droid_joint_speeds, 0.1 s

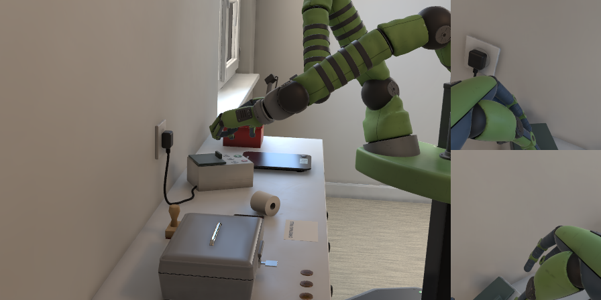R joints 3 18 10 144 50 -69 28, 586 -294 144, 81 9 -58, 19 -97 11, 43, tips 15 0 145, 15 82 144, 7 34 80. L joints -27 55 -4 78 69 25 -39, 697 -227 150, -25 -72 -64, -95 32 0, 10, tips 17 -23 147, 15 -61 144, 6 -34 81. Torso joints 385. Camera 1732 1106 539, -59 -77 -25, -79 61 3

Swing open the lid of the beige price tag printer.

[0.09, 0.17, -0.08, -0.20, -0.17, 0.07, 0.01, 0.64, 0.000, 0.000, 0.000, 0.000, 0.000, 0.000, 0.000, 0.000, 0.000, 0.22, 0.03, 0.51, 0.23, 0.56, -0.62, -0.70, 0.95, 0.002, 0.002, -0.011, 0.000, 0.000, 0.000, 0.000, 0.000, 0.000, 0.000]
